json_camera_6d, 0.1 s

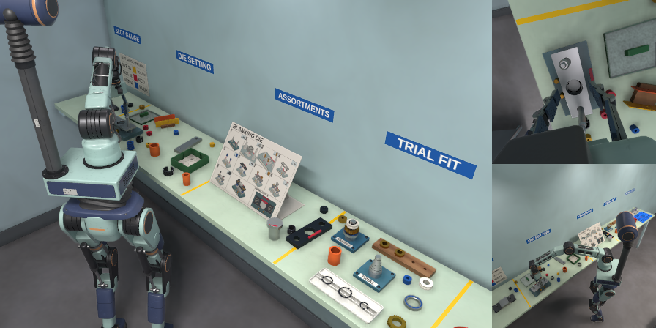R -658 -251 2268, -1 84 54, 67 -40 63, 70. Base. Camera 1089, 0 -85 -53
{"arm": {"position": [-0.658, -0.251, 2.268], "rotation": [-0.743, -0.362, 0.562, 0.669, -0.395, 0.629], "gripper": 0.070}, "base": [0.000, 0.000, 0.000]}

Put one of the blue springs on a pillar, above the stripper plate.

{"arm": {"position": [-0.656, -0.287, 2.244], "rotation": [-0.743, -0.362, 0.562, 0.669, -0.395, 0.629], "gripper": 0.070}, "base": [0.000, 0.000, 0.000]}
